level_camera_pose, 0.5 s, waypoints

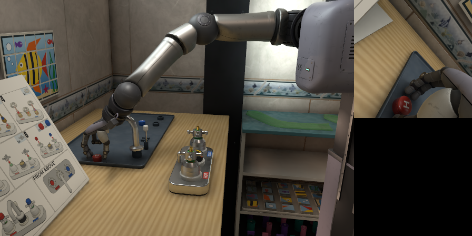R -224 372 863, 0 100 -1, -95 0 31, 33, tips 13 16 104, 20 62 105, 6 62 105, -9 34 56. Base. Camera 396, 0 29 96, 100 -1 0
R444593466500600499405500531033t500500500i500500500m500500500r500500500 B500500500

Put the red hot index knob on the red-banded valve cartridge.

R444594466500600499405500531019t500508500i500491500m500493500
